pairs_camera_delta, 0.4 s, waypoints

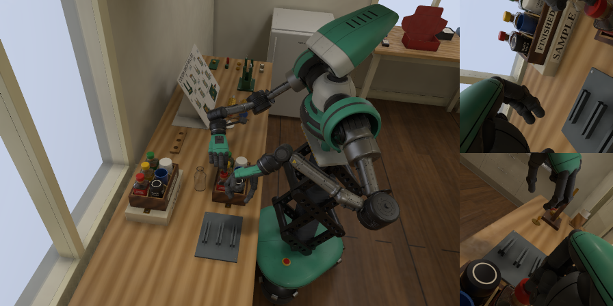R -21 65 1323, 5 93 36, 5 36 -93, 0, tips 21 44 80, 18 47 124, 6 43 74, -10 40 66, -22 39 60. L 31 148 1153, -24 94 24, 91 30 -27, 38, tips 15 -20 124, 23 -73 125, 6 -73 125, -10 -40 66, -22 -39 59. Base. Camera 1061, 5 -75 -66

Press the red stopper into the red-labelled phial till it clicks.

R: position x=+0 y=+0 z=+0 rotation rx=+0.7 ry=+0.0 rz=+0.1 thumb thumb_x=+0 thumb_y=+0 thumb_z=+0 index index_x=-1 index_y=+3 index_z=+1 middle middle_x=+0 middle_y=+0 middle_z=+0 ring ring_x=+0 ring_y=+0 ring_z=+0 little little_x=+0 little_y=-1 little_z=+0 | L: position x=-2 y=+2 z=-1 rotation rx=+0.1 ry=+0.1 rz=-0.1 grip=-1 thumb thumb_x=+0 thumb_y=+0 thumb_z=+0 middle middle_x=+0 middle_y=+1 middle_z=+0 ring ring_x=+0 ring_y=+0 ring_z=-1 little little_x=+0 little_y=+0 little_z=-1
